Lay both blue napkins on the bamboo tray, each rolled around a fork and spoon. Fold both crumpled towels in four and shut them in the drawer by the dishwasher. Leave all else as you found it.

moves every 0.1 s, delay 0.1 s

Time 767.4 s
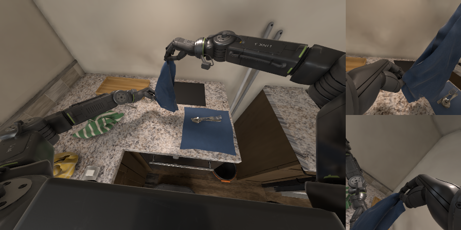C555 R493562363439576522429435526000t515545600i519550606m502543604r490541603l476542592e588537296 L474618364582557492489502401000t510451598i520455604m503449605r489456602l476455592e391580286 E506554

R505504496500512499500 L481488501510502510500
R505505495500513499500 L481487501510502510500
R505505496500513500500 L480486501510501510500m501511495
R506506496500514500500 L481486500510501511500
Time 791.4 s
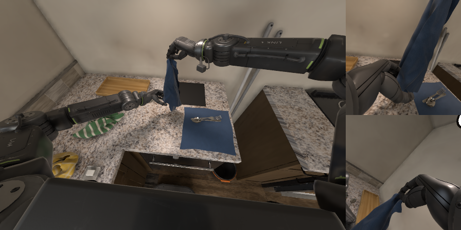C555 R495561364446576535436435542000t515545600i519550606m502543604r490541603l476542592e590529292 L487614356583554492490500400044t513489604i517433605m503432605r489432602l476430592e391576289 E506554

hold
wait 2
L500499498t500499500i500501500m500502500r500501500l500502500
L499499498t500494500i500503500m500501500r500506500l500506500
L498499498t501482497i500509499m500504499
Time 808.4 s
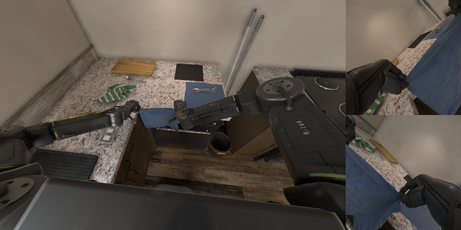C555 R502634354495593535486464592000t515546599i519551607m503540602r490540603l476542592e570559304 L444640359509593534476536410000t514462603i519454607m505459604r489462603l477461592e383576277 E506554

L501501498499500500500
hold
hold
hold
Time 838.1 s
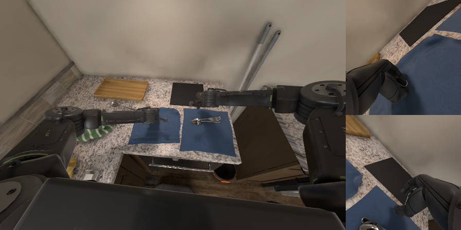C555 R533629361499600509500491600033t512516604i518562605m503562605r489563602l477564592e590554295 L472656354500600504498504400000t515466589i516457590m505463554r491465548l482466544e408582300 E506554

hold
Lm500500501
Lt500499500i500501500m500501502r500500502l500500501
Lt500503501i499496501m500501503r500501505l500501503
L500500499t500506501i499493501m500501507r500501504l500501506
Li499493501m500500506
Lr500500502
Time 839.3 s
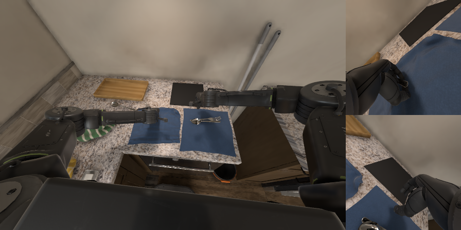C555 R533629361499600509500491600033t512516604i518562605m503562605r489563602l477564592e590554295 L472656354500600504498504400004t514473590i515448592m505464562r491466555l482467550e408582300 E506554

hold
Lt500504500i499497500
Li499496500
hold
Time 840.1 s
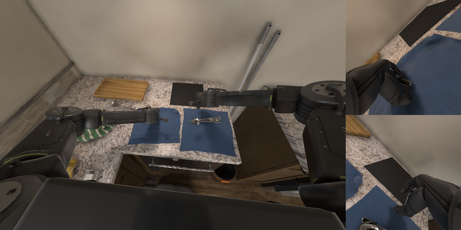C555 R533629361499600509500491600033t512516604i518562605m503562605r489563602l477564592e590554295 L472656354500600504498504400015t514480590i514441592m505464562r491466555l482467550e408582300 E506554

hold
Lt499503500i499497499
hold
hold
Li500499500
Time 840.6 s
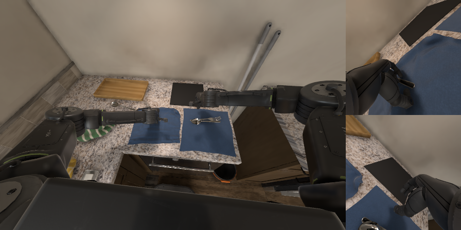C555 R533629361499600509500491600033t512516604i518562605m503562605r489563602l477564592e590554295 L472656354500600504498504400021t513484590i514437591m505464562r491466555l482467550e408582300 E506554

Lt500501500i500499500
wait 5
L500494499500502500500
L500487499500505500500
L499480501500509500500
L498477502500512500500
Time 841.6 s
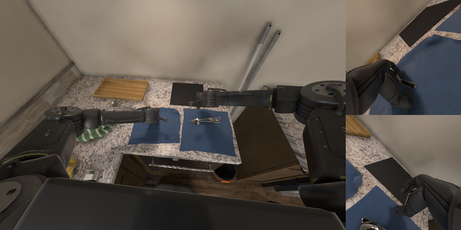C555 R533630361499600509500491600033t512516604i518562605m503562605r489563602l477564592e590554295 L472655354500600504496504400023t513485590i514436591m505464562r491466555l482467550e407581300 E506554

L496479503500514500500
L496483505499516500500
L494487507499517500500t500497500i500503500m500500499r500500499l500500499
L493490509499518500500t500498500i500502500m499500500r500501500
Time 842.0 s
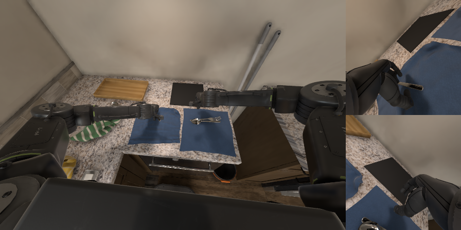C555 R533629361499600509500491600033t512516604i518562605m503562605r489563602l477564592e590554295 L471648356501600504481504402023t513485590i514436591m505464562r491466555l482467550e403576299 E506554

L491492511500518500500
L491494512499519500500t500497499i500503499m500500498r500500498l500500498e497480505
L491494513499519500500t500497500i500502500m501500500r500499500l500500501
L491495513500519500500t500499500l500500501
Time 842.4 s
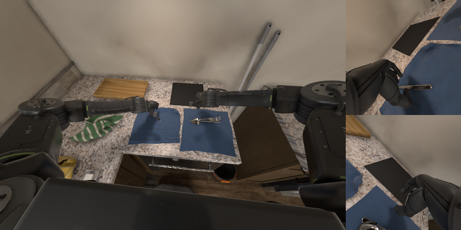C555 R533629361499600509500491600033t512516604i518562605m503562605r489563602l477564592e590554295 L468645359501600503461503408019t513483590i514439591m505464562r491467555l482467549e400571299 E506554

L491497512500519500500i500501501
L491499511500519500500m500500501r500500501
L491501511500518500500t501497499i501504499m500500499r500500499l501500499
L492502512500518500500t501496500i501504500m499500500r500501500l501500500
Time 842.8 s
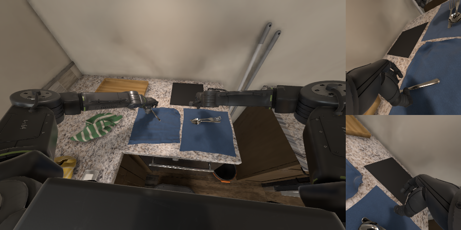C555 R533629361499600509500491600033t512516604i518562605m503562605r489563602l477564592e590554295 L465645364502600502441502419017t513482590i514441591m506464562r491466555l482467550e401565302 E506554

L493503512500516500500t501496500i500503500
L494503511501515500500t500497501i500502501m500500501r500500501
L495503507500512500500t500501500
L496503503500509500500t500499499i501503499m500500499r500500499l500500499
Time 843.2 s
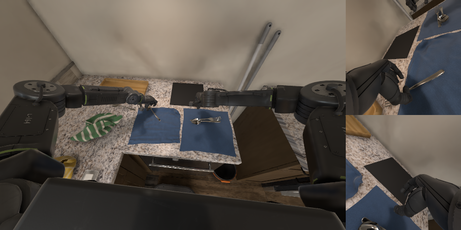C555 R533629361499600509500491600033t512516604i518562605m503562605r489563602l477564592e590554295 L463646368502600502427503432011t514478590i514444591m505464562r492467555l482467550e404561305 E506554

Lt500499500i500501500m500499500r500500499l500501500
Lt500498500i500503499l500500499
L501499499501501500500i499499501m500500501r500500501l500500501
L501499499i500499500
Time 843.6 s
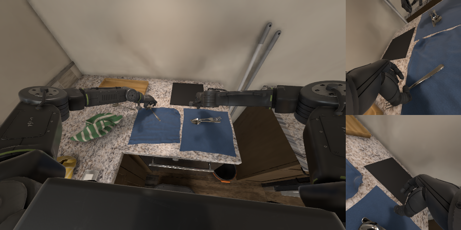C555 R533629361499600509500491600033t512516604i518562605m503562605r489563602l477564592e590554295 L462647369502600501422502438009t514477590i515446591m505463562r492466555l482467550e404565304 E506554

hold
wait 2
L500501498500501500500
L500504499500502500500
L500507499500503500500t500497499i500503499m500500499r500500499l500500499
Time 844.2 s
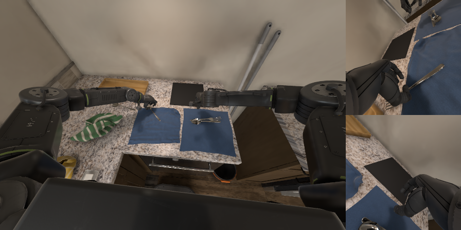C555 R533629361499600509500491600033t512516604i518562605m503562605r489563602l477564592e590554295 L461647369502600502421503438009t514476590i515445591m505464562r492466556l482467550e404565304 E506554

L500510499500504499500t500499500i500501500m500499500r500500499
L500511499500504499500t500498500i500502500m500500499
L500512499500503500500t500501501i500499501m500500501r500500501
L500512499500502500500r500500501
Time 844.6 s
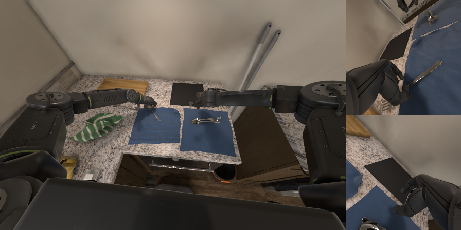C555 R533629361499600509500491600033t512516604i518562605m503562605r489563602l477564592e590554295 L461650370503600502419503442007t514474590i515447591m505463562r492466555l482467550e405569303 E506554

L501512499
L501510499
L500509499
L500507499
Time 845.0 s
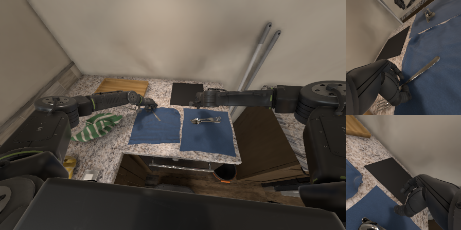C555 R533629361499600509500491600033t512516604i518562605m503562605r489563602l477564592e590554295 L461655370503600501418503443008t514475591i515446592m505464563r492467556l482467550e406573303 E506554

L500505499
hold
hold
hold
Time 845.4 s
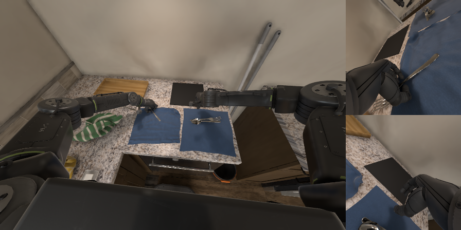C555 R533629361499600509500491600033t512516604i518562605m503562605r489563602l477564592e590554295 L461656370503600501418503443008t514475591i515446592m505464563r492467556l482467550e407575303 E506554

hold
hold
L501499498
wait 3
Lt500499500i500501500
Lt500497499i500503499m500500499r500500499
L501499499t500498500i500503500r500499500
Lt500499499i500501499
Lt501497499i501503499m500500498r500500498l500500499
Lt500498500i500501500m500500501r500501500l500500501
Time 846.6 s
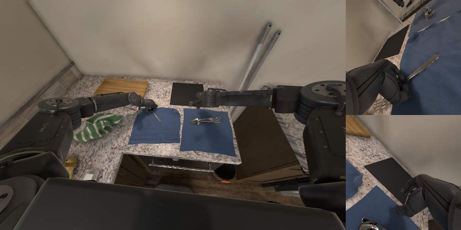C555 R533629361499600509500491600033t512516604i518562605m503562605r489563602l477564592e590554295 L461657370503600501418503443005t514473590i515448592m505464562r492466556l482467550e407575303 E506554

Lt501500500i500502500m500500501l501500500
Lt500500501i500500501r500500501l501500501
Lt500497500i501504500
Li500505500
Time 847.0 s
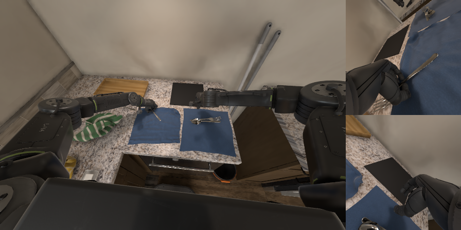C555 R533629361499600509500491600033t512516604i518562605m503562605r489563602l477564592e590554295 L462657370503600501418503443003t515472590i515450592m505464562r492467555l482467550e407575303 E506554

Lt499496500i500505500
Lt500501500i500501500
Lt500497499i500503498m500500499r500500499l500500499
Lt501495498i501505497m500500497r500500497l500500498
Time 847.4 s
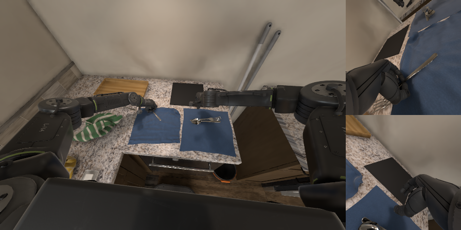C555 R533629361499600509500491600033t512516604i518562605m503562605r489563602l477564592e590554295 L462656370503600501418503443000t514470591i515453592m505464562r492466556l482467550e407575303 E506554

hold
Lm500500497l500500498
Lm500500497r500500498l500500498
Lr500500498
Lm500500497r500500498l501500498
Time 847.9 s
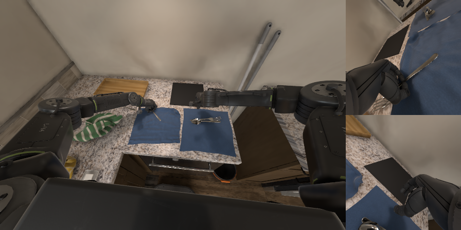C555 R533629361499600509500491600033t512516604i518562605m503562605r489563602l477564592e590554295 L462657370503600501418503443000t515469591i516454591m505464558r492467552l482467547e407575303 E506554

hold
Lm500500498r500499498l500499498
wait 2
L500497498
L500496498m500499499r500499499l500499499
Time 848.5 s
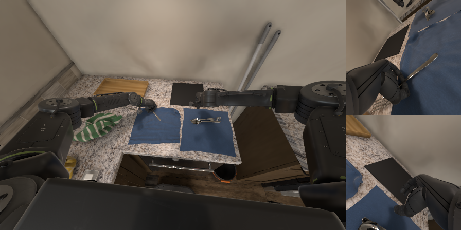C555 R533629361499600509500491600033t512516604i518562605m503562605r489563602l477564592e590554295 L462657370503600501418503443000t515469591i516454591m506464555r492466549l482466545e407575303 E506554

L500494498
L501493498
L501492497
L500492497
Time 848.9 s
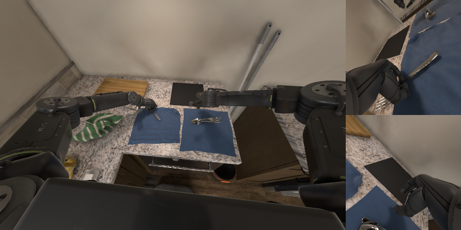C555 R533629361499600509500491600033t512516604i518562605m503562605r489563602l477564592e590554295 L462655370503600501418503443000t515469591i516454591m506463554r492465548l482465544e407574303 E506554

L500492497e500493503
L500492498
hold
L501495498500501501500
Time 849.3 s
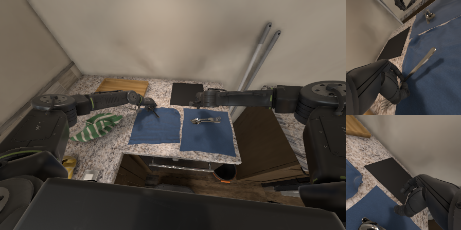C555 R533630361499600509500491600033t512516604i518562605m503562605r489563602l477564592e590554295 L461653369503600502418503443000t515469591i516454591m506463554r492465548l482465544e406572303 E506554

hold
hold
L501499498500500500500
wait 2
L500499496
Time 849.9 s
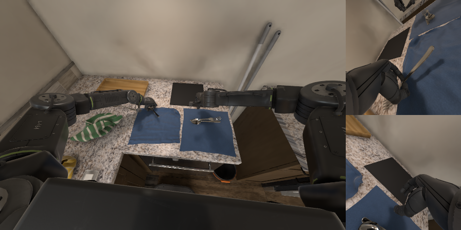C555 R533630361499600509500491600033t512516604i518562605m503562605r489563602l477564592e590554295 L462652369502600501418503443000t515469591i516454591m506463554r492465548l482465544e406571303 E506554

L501499493
L501499490501499500500
L502499487501498500500
L503499485501497500500
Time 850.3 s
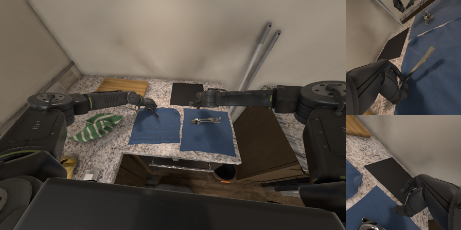C555 R533630361499600509500491600033t512516604i518562605m503562605r489563602l477564592e590554295 L462652367502600502418503443000t515469591i516454591m506463554r492465548l482465544e405570303 E506554

L504499484500497500500
L504500485500496500500
L505499485500496500500
L505499485500494500500e500490503
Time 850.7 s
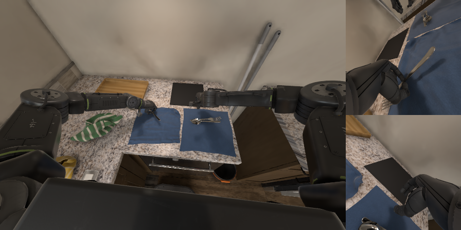C555 R533630361499600509500491600033t512516604i518562605m503562605r489563602l477564592e590554295 L463653363502600502420503440000t515469591i516454591m506463554r492465548l482465544e403566303 E506554

L506499484499493500500e499493501
L507500483499491500500e495502496
L508499485499490500500e493508493
L508499487500489500500e492516490
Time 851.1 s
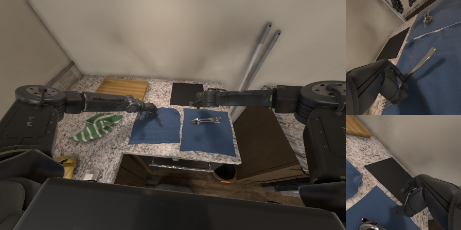C555 R533630361499600509500491600033t512516604i518562605m503562605r489563602l477564592e590554295 L464653358502600502426503433000t515469591i516454591m506463554r492465548l482465544e402564303 E506554

L507499490501489500500e493518490
L506499492501489500500
L505499494501489500500
L505499494500489500500
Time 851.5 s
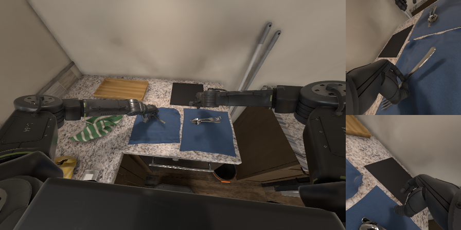C555 R533629361499600509500491600033t512516604i518562605m503562605r489563602l477564592e590554295 L467652355502600502434503424000t515469591i516454591m506463554r492465548l482465544e399569300 E506554

L505499495500490500500
L505499495500490500500
L505499496501490500500
L504499496501490500500
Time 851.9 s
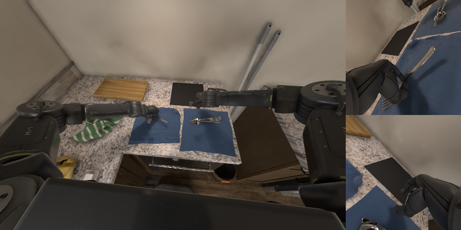C555 R533629361499600509500491600033t512516604i518562605m503562605r489563602l477564592e590554295 L468652354501600502444502417000t515469591i516454591m506463554r492465548l482465544e399573298 E506554

L504499496501490500500
L504499497501490500500
L504499497500490500500
L503499498500490500500
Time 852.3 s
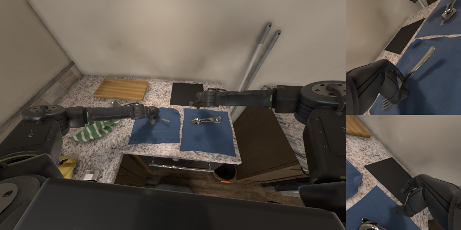C555 R533629361499600509500491600033t512516604i518562605m503562605r489563602l477564592e590554295 L469652353501600503454503411000t515469591i516454591m506463554r492465548l482465544e399576296 E506554

L503499498500489500500
L502499499501489500500
L502499499501488500500
L502500500500488500500
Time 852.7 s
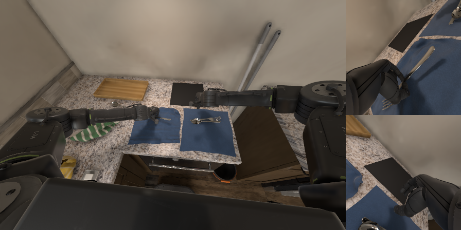C555 R533629361499600509500491600033t512516604i518562605m503562605r489563602l477564592e590554295 L470652353501600503466503406000t515469591i516454591m506463554r492465548l482465544e400579296 E506554

L503500500500487500500
L503500500500487500500
L503500500501487500500
L502500501501488500500
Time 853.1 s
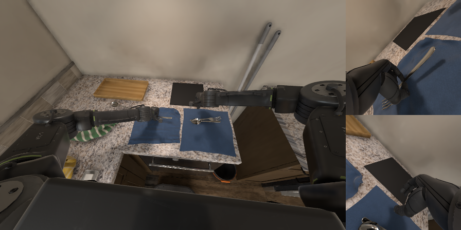C555 R533629361499600509500491600033t512516604i518562605m503562605r489563602l477564592e590554295 L471652353500600503480503402000t515469591i516454591m506463554r492465548l482465544e402581296 E506554

L502500501500488500500
L501500501500490500500e509503505
L501500500500491500500
L502500500500493500500
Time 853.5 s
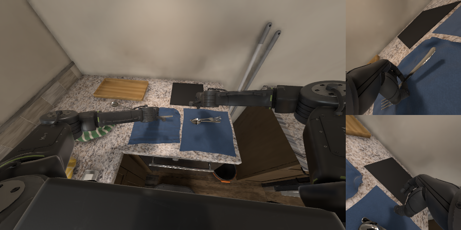C555 R533629361499600509500491600033t512516604i518562605m503562605r489563602l477564592e590554295 L471653354500600503493503400000t515469591i516454591m506463554r492465548l482465544e405584297 E506554

L501501500500495501500
L501504499
L500506499
L500507499
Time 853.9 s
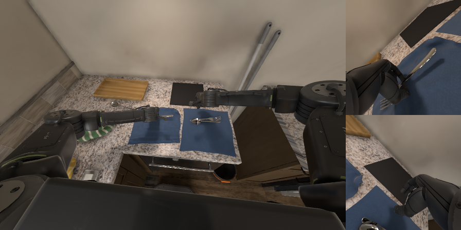C555 R533629361499600509500491600033t512516604i518562605m503562605r489563602l477564592e590554295 L472653354500600503498503400000t515469591i516454591m506463554r492465548l482465544e407584298 E506554

L500505499
L500503499
hold
hold
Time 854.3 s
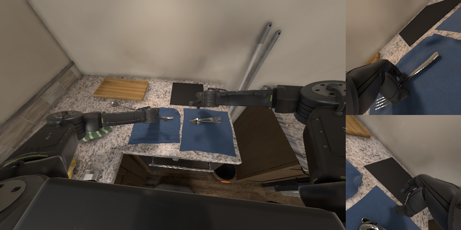C555 R533629361499600509500491600033t512516604i518562605m503562605r489563602l477564592e590554295 L472655354499600503498503400000t515469591i516454591m506463554r492465548l482465544e407585298 E506554

hold
hold
hold
L500500499
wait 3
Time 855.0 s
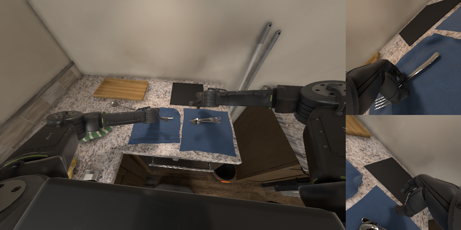C555 R533629361499600509500491600033t512516604i518562605m503562605r489563602l477564592e590554295 L472656354499600503498503400000t515469591i516454591m506463554r492465548l482465544e407585298 E506554

Lt500497498i500503498
Lt500499500i500501500
L499500499501500499500t500501500i500499500
hold
Lt500501500i500499500
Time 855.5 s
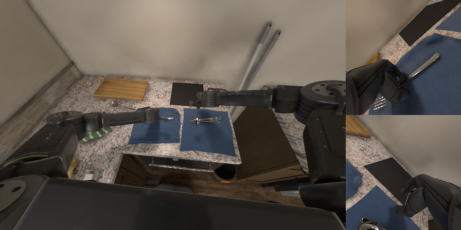C555 R533629361499600509500491600033t512516604i518562605m503562605r489563602l477564592e590554295 L472656354500600504498504400000t514470591i515453592m506463554r492465548l482465544e407585298 E506554

L500500499t500500499i500501500
Lt500503500i499497500
Lt500506500i499493499m500501503r500500502l500501502
Lm500500505r500501504l500501503
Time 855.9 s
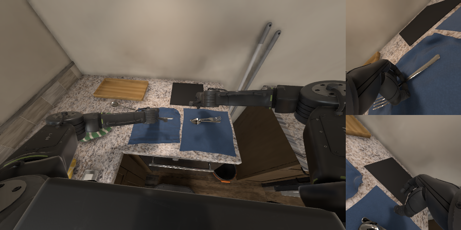C555 R533629361499600509500491600033t512516604i518562605m503562605r489563602l477564592e590554295 L471656354500600504498504400003t514472591i515451592m506463554r492465548l482465544e407586297 E506554

Lt500503500m500501506r500501503
Lm500500505l500500503
Li500500501r500500502l500500501
Lm500500502l500500501
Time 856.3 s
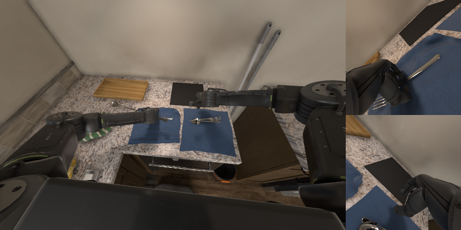C555 R533629361499600509500491600033t512516604i518562605m503562605r489563602l477564592e590554295 L472656354500600504498504400009t514476591i515445591m506463561r492466552l482466548e407586297 E506554

Ll500500501
L500494499r500500502l501501502
L500483499l501501502
L499474500
L496469501500501500500
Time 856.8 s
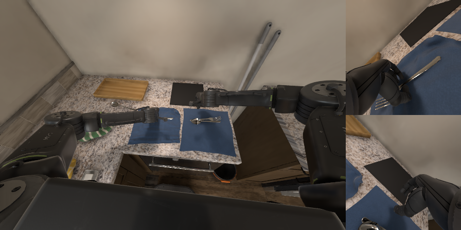C555 R533629361499600509500491600033t512516604i518562605m503562605r489563602l477564592e590554295 L472653354500600504498504400009t514476591i515446592m506464562r492466555l482467549e407585297 E506554

L487471505500502500500e486481500
L473477509500503500500e480479496
L458482514499504500500
L445486518499505500500
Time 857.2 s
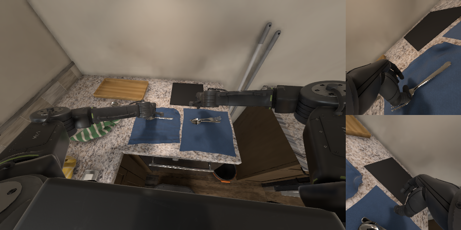C555 R533630361499600509500491600033t512516604i518562605m503562605r489563602l477564592e590554295 L466645357500600504496504400009t514476591i515446592m506464562r492466555l482467550e402580297 E506554

L437489521499506500500
L434492522500506500500
L435494521500506500500e478481485
L439497520500506500500e483482488
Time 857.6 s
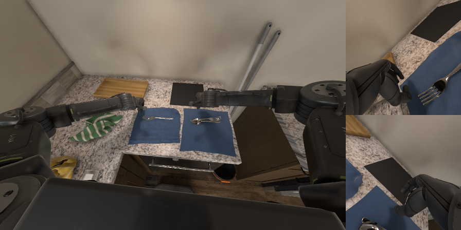C555 R533629361499600509500491600033t512516604i518562605m503562605r489563602l477564592e590554295 L446642364501600503489503401009t514476591i515446592m506464562r492466555l482467550e392573291 E506554

L442499519500506500500
L444501519500507500500
L444502518500506500500
L446504517500506500500
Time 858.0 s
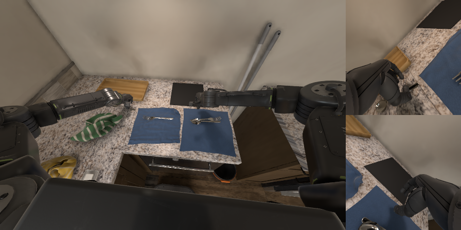C555 R533630361499600509500491600033t512516604i518562605m503562605r489563602l477564592e590554295 L426642370501600502482502402009t514476591i515446592m506464562r492466555l482467550e387568288 E506554

L450505516501504500500
L457508513
L467510510
L477513506501501501500
